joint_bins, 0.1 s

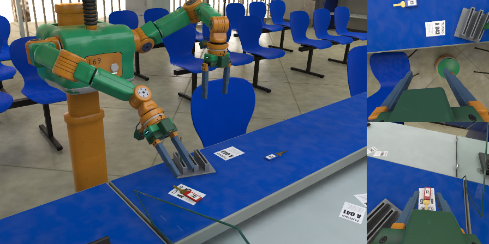R joints 94 2 -122 67 -127 43 -96, 567 7 892, 72 12 -69, 18 -98 1, 44. L joints -29 123 28 98 118 -81 22, 347 306 982, 0 0 -100, 0 -100 0, 80. Torso joints 773. Camera 1226 -488 1385, -73 55 -40, 60 80 1

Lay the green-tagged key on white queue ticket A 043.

137 132 131 140 132 134 129 140 128 128 128 128 128 128 128 255 128
